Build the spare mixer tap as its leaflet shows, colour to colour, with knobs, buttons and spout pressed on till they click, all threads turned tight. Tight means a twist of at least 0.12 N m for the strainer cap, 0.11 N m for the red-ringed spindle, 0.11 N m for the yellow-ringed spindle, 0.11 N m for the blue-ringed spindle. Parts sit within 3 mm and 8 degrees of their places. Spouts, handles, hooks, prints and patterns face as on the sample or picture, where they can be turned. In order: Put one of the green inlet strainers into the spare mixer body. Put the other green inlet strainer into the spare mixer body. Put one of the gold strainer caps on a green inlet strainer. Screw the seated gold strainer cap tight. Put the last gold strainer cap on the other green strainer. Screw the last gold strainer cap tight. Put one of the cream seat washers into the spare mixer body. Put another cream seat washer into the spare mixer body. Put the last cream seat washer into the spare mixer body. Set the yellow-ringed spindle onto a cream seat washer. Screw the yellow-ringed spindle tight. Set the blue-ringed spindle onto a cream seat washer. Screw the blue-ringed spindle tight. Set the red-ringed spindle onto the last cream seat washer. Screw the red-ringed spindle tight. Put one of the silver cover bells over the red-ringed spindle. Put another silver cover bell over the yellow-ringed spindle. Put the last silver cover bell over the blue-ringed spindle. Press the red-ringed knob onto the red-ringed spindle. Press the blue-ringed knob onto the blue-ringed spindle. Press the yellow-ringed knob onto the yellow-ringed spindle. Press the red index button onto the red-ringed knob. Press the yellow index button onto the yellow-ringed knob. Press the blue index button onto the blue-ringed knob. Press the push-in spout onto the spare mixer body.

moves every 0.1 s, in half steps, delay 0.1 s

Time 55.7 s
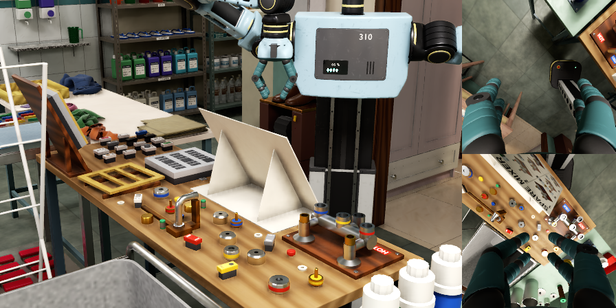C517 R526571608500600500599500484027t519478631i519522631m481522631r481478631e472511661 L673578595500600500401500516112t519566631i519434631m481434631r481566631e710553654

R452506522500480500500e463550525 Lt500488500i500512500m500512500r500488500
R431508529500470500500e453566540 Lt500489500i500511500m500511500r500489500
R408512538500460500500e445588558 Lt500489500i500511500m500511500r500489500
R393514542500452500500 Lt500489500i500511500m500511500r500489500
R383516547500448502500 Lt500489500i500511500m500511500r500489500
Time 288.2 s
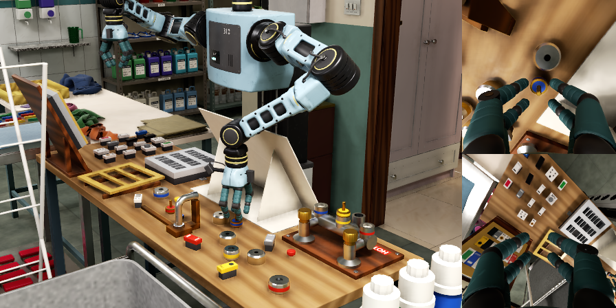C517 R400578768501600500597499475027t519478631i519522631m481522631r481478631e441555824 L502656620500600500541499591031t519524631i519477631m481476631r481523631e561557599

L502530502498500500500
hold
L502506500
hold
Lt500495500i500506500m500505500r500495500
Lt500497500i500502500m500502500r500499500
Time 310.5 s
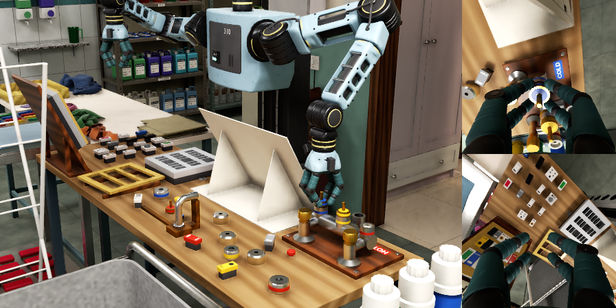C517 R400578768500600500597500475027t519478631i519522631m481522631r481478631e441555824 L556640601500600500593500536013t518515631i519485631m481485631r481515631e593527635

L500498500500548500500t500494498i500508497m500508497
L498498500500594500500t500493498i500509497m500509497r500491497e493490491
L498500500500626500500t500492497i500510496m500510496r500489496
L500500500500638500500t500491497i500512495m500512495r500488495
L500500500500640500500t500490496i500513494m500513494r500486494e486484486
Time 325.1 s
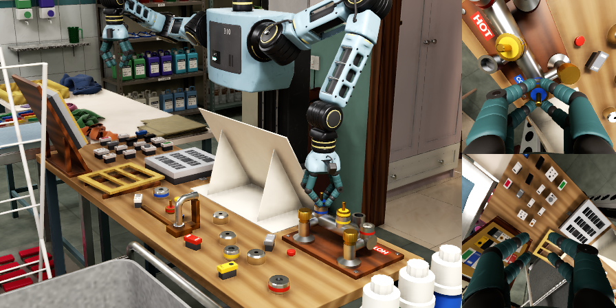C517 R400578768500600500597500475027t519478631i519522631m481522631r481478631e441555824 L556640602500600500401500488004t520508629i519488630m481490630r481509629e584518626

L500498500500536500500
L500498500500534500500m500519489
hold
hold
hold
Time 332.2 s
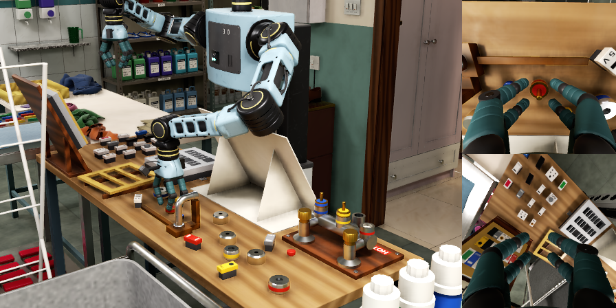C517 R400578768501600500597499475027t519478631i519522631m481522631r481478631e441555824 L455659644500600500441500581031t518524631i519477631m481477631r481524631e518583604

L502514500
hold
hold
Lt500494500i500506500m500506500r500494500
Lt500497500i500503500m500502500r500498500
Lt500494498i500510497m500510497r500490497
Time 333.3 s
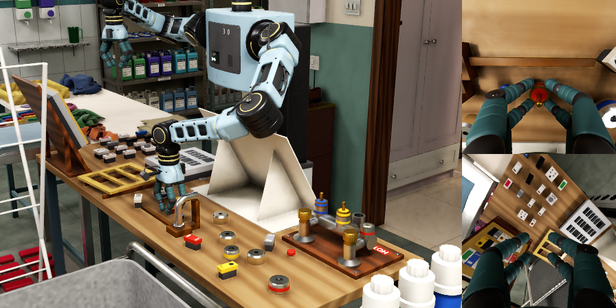C517 R400578768501600500597499475027t519478631i519522631m481522631r481478631e441555824 L455662644500600500441500581014t518516631i519485631m481484631r481516631e517584605

Lt500492497i500513495m500512495r500488495
Lt500489495i500518491m500517492r500483492
Lt500491496m500515493
L502496500t500491496m500515493r500484493
L502492500t500490496i500517492m500516493r500482492
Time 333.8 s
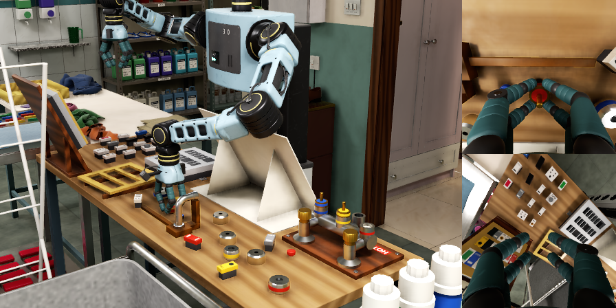C517 R400578768501600500597499475027t519478631i519522631m481522631r481478631e441555824 L455662644500600500441500581006t519512630i519489630m481489630r481513630e517585605

L502482500t500492497i500514494m500512495r500485494
L502470500i500513495m500511496r500487495
L502458500
L502450500t499493497i500514494
L502454500t499492497i500516493m500513494r500485494
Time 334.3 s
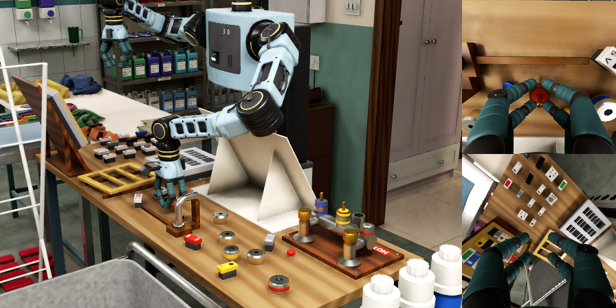C517 R400578768501600500597499475027t519478631i519522631m481522631r481478631e441555824 L455658644500600500441500581006t519511630i519489630m481490630r481512630e518583604

L504462499t499491497i500517492m500514493r500484493
L502478500t499490496i500519491m500516492r500482492
Li500518492m500515493r500483492
Lt499491497i500516493m500514494r500484493
L502498500i500515493m500512494r500486493
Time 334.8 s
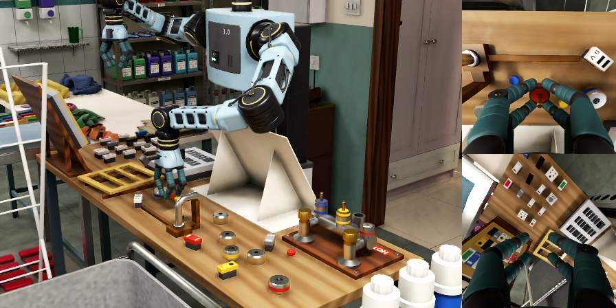C517 R400578768501600500597499475027t519478631i519522631m481522631r481478631e441555824 L455651644500600500441500581005t519511630i519490630m481490630r481511630e518581603

Lt499492497i500514494m500512495r500486494
L504496499500498500500t499494497i500512495m500510496r500488495
L507488495500488500500t499495498i500511496m500508497r500490496
L512476486500474500500i500510496r500491496
L523454475500450502500m500507497
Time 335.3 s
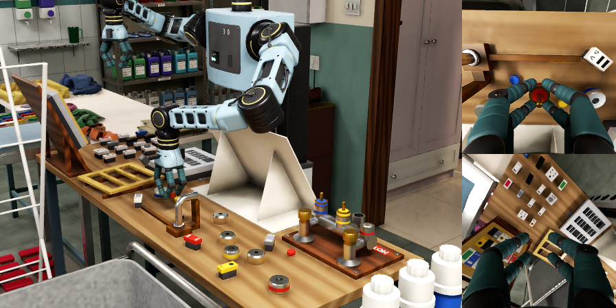C517 R400578768501600500597499475027t519478631i519522631m481522631r481478631e441555824 L456650644500600500440500580006t519512630i519489631m481490630r481512630e518580603

L533434461500428500500
L546416450500404500500t500495498
L555408438502388500500r501491497
L568416431500376500500
L577430423500374500500
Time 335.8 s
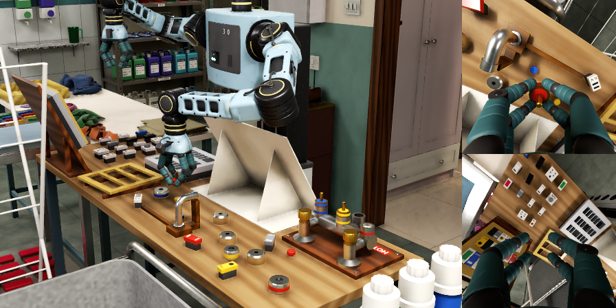C517 R400578768501600500597499475027t519478631i519522631m481522631r481478631e441555824 L461638637500600500410500544007t519512630i519489631m481489630r481512630e529574598

L590452418500372498500
L598468415502372498500
L605482412502372498500
L607486409500374498500t499496498i501509496m501506497r501491496
L609488409500374498500
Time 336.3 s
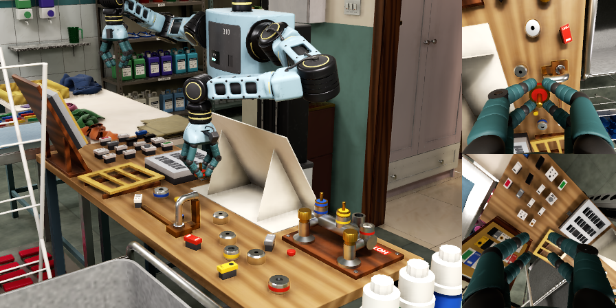C517 R400578768501600500597499475027t519478631i519522631m481522631r481478631e441555824 L481626618499600501416500445007t519512630i519489631m481489630r481512631e554558597

L607488409500374498500
L607490409500374498500t499495498i501511495m501508497r501490496e582414554
L607490411500374498500t499493498i501514494m501511496r501487495
L612490415500374500500t499492497i501515493m501512495r501486494
L617494422500374498500i501515493m501512495r501486494
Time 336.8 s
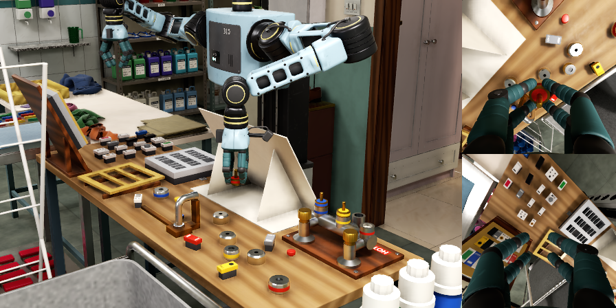C517 R400578768501600500597499475027t519478631i519522631m481522631r481478631e441555824 L504624599500600500496500400007t519512630i519489631m481489630r481512630e574538607

L622498432500374498500t499493497i501514494m501511495r501487494
L625500441500374498500t499494498i501513495m501510496r501488495e537458556
L628502447500374498500i501512495m501509496r501489495e535466554
L631504451500374498500i501512495m501509496r501489495e529472549
L633506454500374498500t499495498i501511495m501508497r501490496e522476542
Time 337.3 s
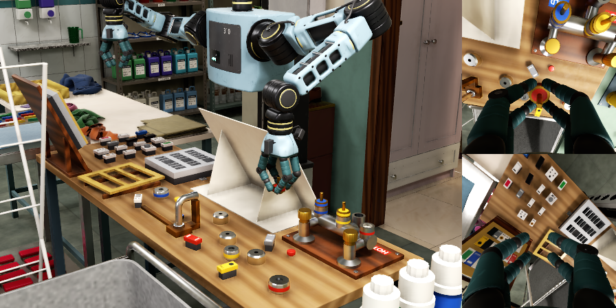C517 R400578768501600500597499475027t519478631i519522631m481522631r481478631e441555824 L530624584500600501579501439006t519512630i519489631m481490630r481512630e583527620

L633506454500374498500i501510496m501507497r501490496e517482534
L631508455498374498500i501510496m501507497r501491496e514490526
L630512457500376498500t500496498i501509496m501507497r501491496
L625522466500378498500i501509496m501507497r501491496
L616532475500386498500i501509496m501506497r501491496
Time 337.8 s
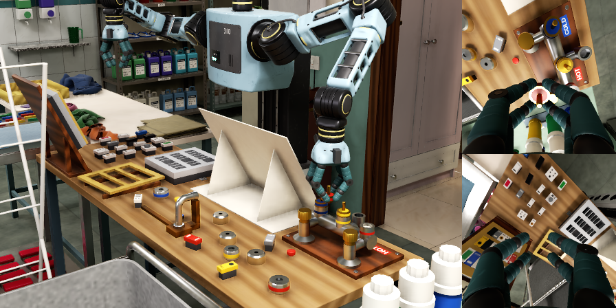C517 R400578768501600500597499475027t519478631i519522631m481522631r481478631e441555824 L556625575499600500598500520007t519512630i519489631m481489630r481512630e587524627

L595542486498402498500t499495498i501511495m501508496r501489495e501516490
L572546495498424498500t499493498i501513494m501510496r501488495
L544540500500450498500i501514493m501511495r501486494
L525530503500472498500t499492497i501515493m501512495r501486494
L508516503t499493497i501514494m501511496r501486494
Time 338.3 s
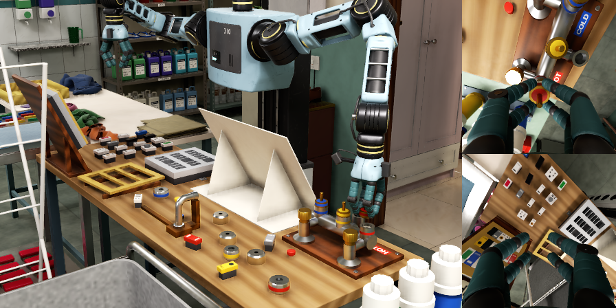C517 R400578768500600500597500475027t519478631i519522631m481522631r481478631e441555824 L578634570500600500555500584006t519512630i519489630m481490630r481512630e587527625

L502506502i501513494m501510496r501488494
Lt499494498i501512495m501509497r501488495
Lt499495498i501511495m501508496r501489495
Li501511496m501508497r501489496
Li501511496m501508497r501490496
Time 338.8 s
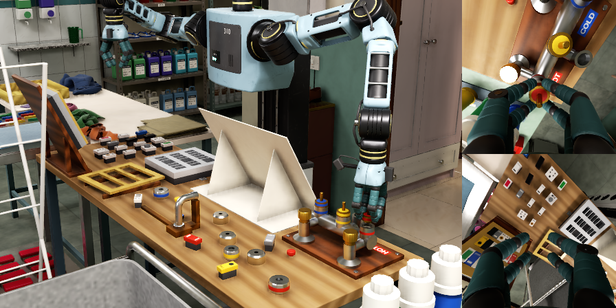C517 R400578768500600500597500475027t519478631i519522631m481522631r481478631e441555824 L579637570500600500550500586006t519511630i519489630m481490630r481512630e587527624

Lt499495498i501511495m501507497r501490496
Li501511495m501507497r501490496
Lt499496498i501510495m501507497r501491496
Lt499496499i501510496m501507497r501491496
Li501510496m501507497r501491496
Lt499494498i501512495m501509496r501489495
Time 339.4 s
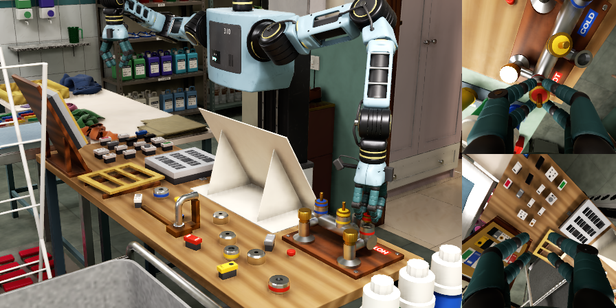C517 R400578768500600500597500475027t519478631i519522631m481522631r481478631e441555824 L579637570500600500551500586007t519512630i519489630m481489630r481512630e587527624

Li501512495m501508497r501489495
Lt499495498i501511496m501507497r501490496
L498498502i501510496m501507497r501491496
Lt499496498i501509496m501506497r501491496
Li501509496m501506498r501491497
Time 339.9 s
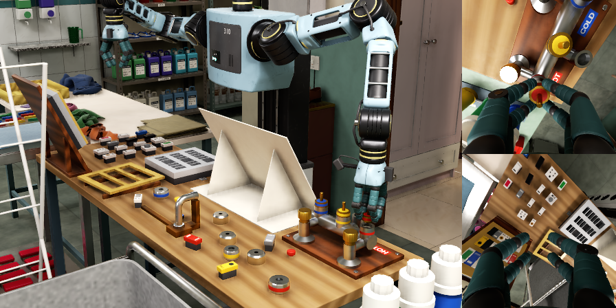C517 R400578768500600500597500475027t519478631i519522631m481522631r481478631e441555824 L579637570500600500551500586007t519512631i519489631m481489630r481512630e587527624

Li501509496m501506498r501492497
Lt499495498i501511495m501508497r501490496
Lt500494498i501513494m501510496r501488495
L500500502i501513495m501510496r501487495
L500504502i501513495m501510496r501487495
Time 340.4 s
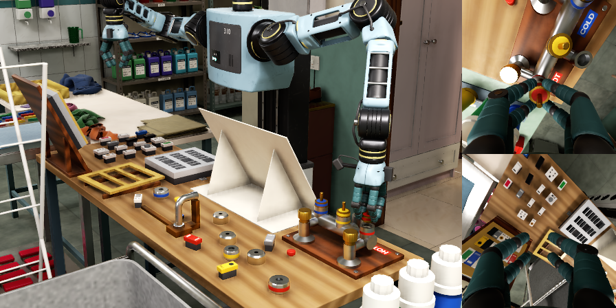C517 R400578768500600500597500475027t519478631i519522631m481522631r481478631e441555824 L579637570500600500551500586007t519512630i519489630m481489630r481512630e587527624

L498508500t499494498i501512495m501509496r501488495
L498514500i501512495m501508497r501488495
L498514500t499495498i501511495m501507497r501489495
L500512500i501510495m501507497r501490495
Lt500495498i500509496r500492497
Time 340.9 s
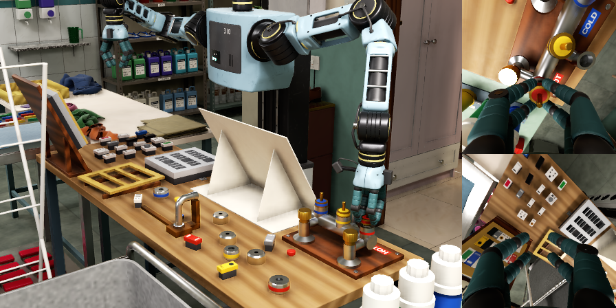C517 R400578768500600500597500475027t519478631i519522631m481522631r481478631e441555824 L579638570500600500551500586006t519512630i519489631m481490630r481512630e586528623

hold
Lt500494498i500510496m500509496r500490496
Li500511496m500510496r500489496
Li500512495
hold
L500502502500526502500
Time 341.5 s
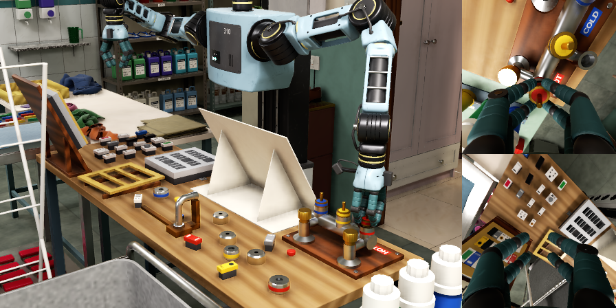C517 R400578768500600500597500475027t519478631i519522631m481522631r481478631e441555824 L579639570500600500551500586006t519511630i519489630m481490630r481512630e586529622

L500502502500574502500i500511496m500509496r500490496e514514512
L500502502500616500500
L500502502500640500500
L500502502500648500500t499496498i500510496m500508497r500491496e516520514
L500502502500650500500m500507497
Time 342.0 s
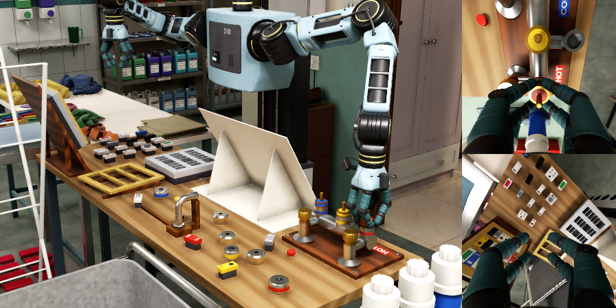C517 R400578768500600500597500475027t519478631i519522631m481522631r481478631e441555824 L579639570500600500588500547006t519511630i519489631m481490630r481512630e588531624

L500502500500650500500i500509496
L500502500500650500500i500511496m500508497r500490496e514522512
L500502500500650500500t499494498i500513495m500510496r500488495
L500502500498650500500t499493497i500514494m500512495r500487494
L500502500498650500500e509516511
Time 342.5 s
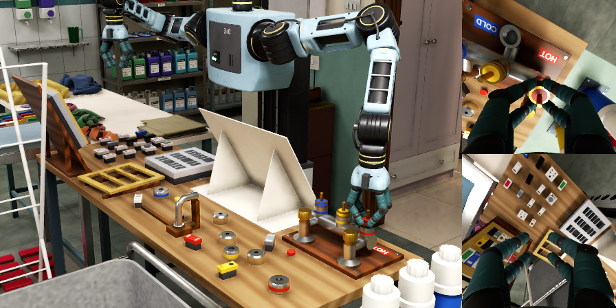C517 R400578768500600500597499475027t519478631i519522631m481522631r481478631e441555824 L579639570500600500581501442006t519511630i519489631m481490630r481512630e591535627

L500502500500650500500m500511495
L500502500500650500500i500513494
L500502500500650500500e509518511
L500502500498650500500
L500502500498650500500
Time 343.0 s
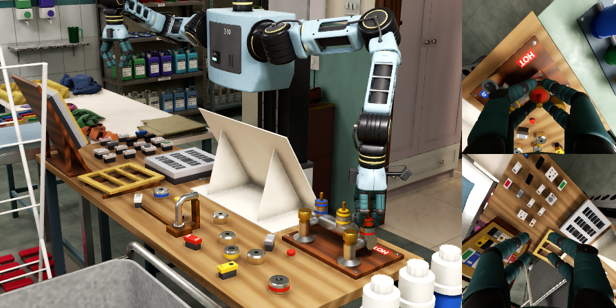C517 R400578768500600500597500475027t519478631i519522631m481522631r481478631e441555824 L579639570500600501495500400005t519511630i519490630m481490630r481512630e593538629

L500502500500650500500e505512505
L500502500500650500500
L498502500500650500500t500493497i500514493m500512494r500486494e507518509
L498502500500650500500
L498502500500650500500
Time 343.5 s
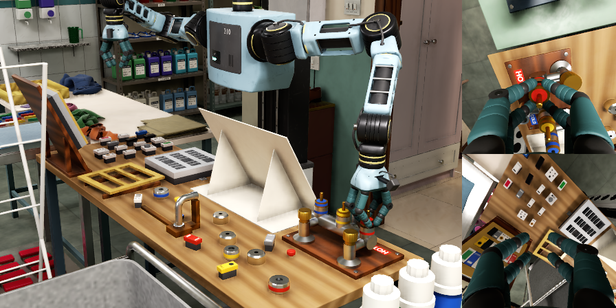C517 R400578768500600500597500475027t519478631i519522631m481522631r481478631e441555824 L579639570500600500408500460005t519511629i519490630m481490630r481511630e594540631

L498502500500650502500t499493498i500515493e502508504
L498500500500650502500t499492497i500516492m500513494r500485493
L498500500500650502500e505516505
L498502500500650500500i500516493
L498502500500650500500e505514507
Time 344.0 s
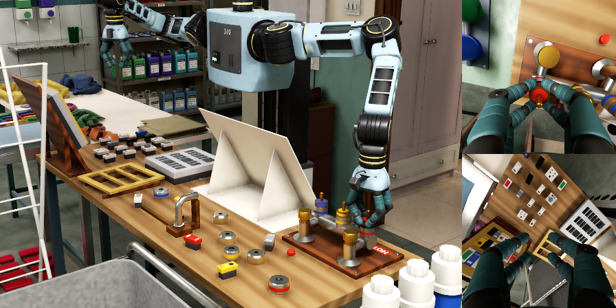C517 R400578768500600500597500475027t519478631i519522631m481522631r481478631e441555824 L579640570500600500431500573005t519511630i519490630m481490630r481511630e595542632

L498502502500624500500t500496499i500508497m500506498r500493497
L498502502500576500500t500501500i500500499m500499500r500501500
Lt500502500i500498500m500498500r500502500
Lt500504500i500496500m500496500r500504500
Lt500512500i500489500m500488500r500511500
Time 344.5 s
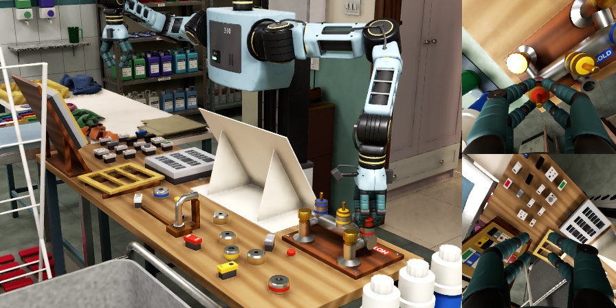C517 R400578768500600500597500475027t519478631i519522631m481522631r481478631e441555824 L579640570500600500501500600007t519511630i519488630m481489630r481512630e596544633

Lt499515501i500486500m500485501r500514501
L500500500t499511501i500485500m500484501r500513501
Lt499504501i500493501m500492501r500505501
Li500499501m500498501
hold
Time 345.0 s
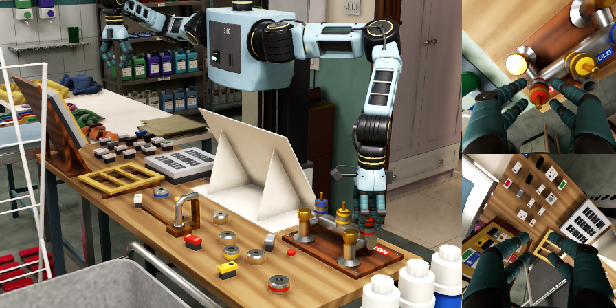C517 R400578768500600500597500475027t519478631i519522631m481522631r481478631e441555824 L579640570500600500502500600036t519526631i519473631m481473631r481526631e596544633

Li500502500m500502500
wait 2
L500500500500452500500
L500500500500402500500e498496496
L500498500500362500500
L500498500500352500500e498494496
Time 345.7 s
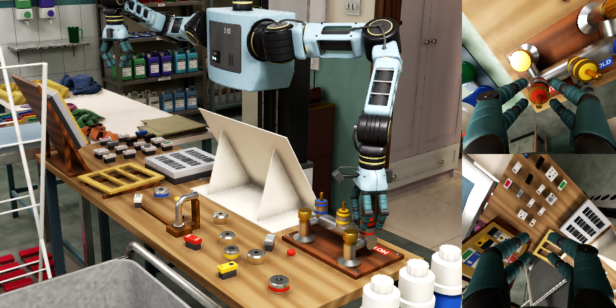C517 R400578768500600500597500475027t519478631i519522631m481522631r481478631e441555824 L579640570500600500479500598034t518525631i519475631m481475631r481525631e596543632

L500498502500352500500
L500500502500352500500e498492496
L500500502500350500500
L500498502500350500500e498494496
L500498500500350500500
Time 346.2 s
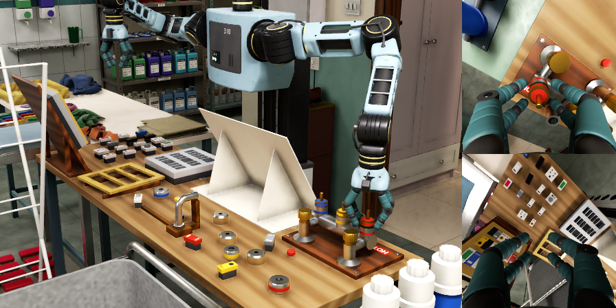C517 R400578768500600500597500475027t519478631i519522631m481522631r481478631e441555824 L579640570500600500407500536034t518525631i519475631m481475631r481525631e595542631

L500498502500352500500e498494496
L500498502500352500500
L500498502500352500500e495490493
L500500500500350500500
L500500500500350500500e495490495
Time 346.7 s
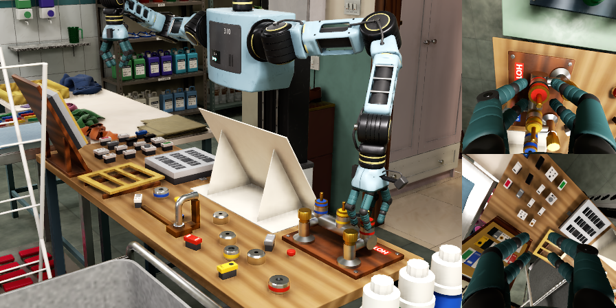C517 R400578768500600500597500475027t519478631i519522631m481522631r481478631e441555824 L579639570500600500435500424034t518525631i519475631m481475631r481525631e594539630

L500498500500350500500
L500498500500352500500
L500498502502352500500e491484489
L500500502502352500500
L500498500500350500500e493490491
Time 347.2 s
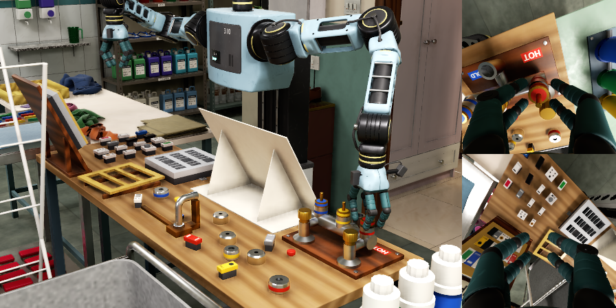C517 R400578768500600500597500475027t519478631i519522631m481522631r481478631e441555824 L579639570500600500539500408034t518525631i519475631m481475631r481525631e592536628

L500498500500350500500
L500498502500350500500
L500500502500352500500t500496500i500504500m500504500r500496500e489484489
L500500502500352500500t500497499i500506499m500505499r500494499
L500498500500352500500t500497500i500504500m500504500r500496500
